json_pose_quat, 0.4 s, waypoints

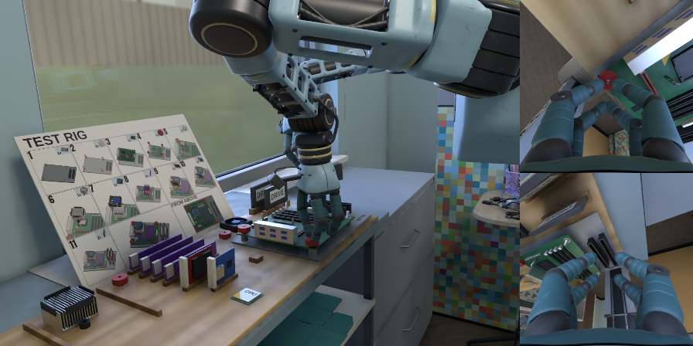R 490 -141 134, -35 14 -93, -38 -92 0, 23, tips 19 -20 131, 19 19 131, -19 19 131, -19 -19 131. L 333 111 59, -5 -5 -100, 79 -61 0, 9, tips 19 15 129, 19 -11 130, -19 -5 131, -19 5 131. Base. Camera -4 783 342, 56 -80 -22, -82 -56 -5
{"right": {"position": [0.490, -0.141, 0.134], "rotation": [0.038, -0.963, 0.192, 0.187], "gripper": 0.023, "thumb": [0.019, -0.020, 0.131], "index": [0.019, 0.019, 0.131], "middle": [-0.019, 0.019, 0.131], "ring": [-0.019, -0.019, 0.131]}, "left": {"position": [0.333, 0.111, 0.059], "rotation": [0.014, 0.898, 0.439, -0.032], "gripper": 0.009, "thumb": [0.019, 0.015, 0.129], "index": [0.019, -0.011, 0.130], "middle": [-0.019, -0.005, 0.131], "ring": [-0.019, 0.005, 0.131]}, "base": [0.000, 0.000, 0.000]}

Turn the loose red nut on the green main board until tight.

{"right": {"position": [0.490, -0.141, 0.133], "rotation": [0.037, -0.963, 0.192, 0.187], "middle": [-0.019, 0.019, 0.130], "ring": [-0.019, -0.018, 0.130]}, "left": {"position": [0.330, 0.116, 0.056], "rotation": [0.009, 0.959, 0.281, -0.035], "gripper": 0.000, "thumb": [0.018, -0.011, 0.115], "index": [0.019, 0.031, 0.098], "middle": [-0.019, 0.035, 0.095], "ring": [-0.019, -0.034, 0.097]}, "base": [0.000, 0.000, -0.001]}
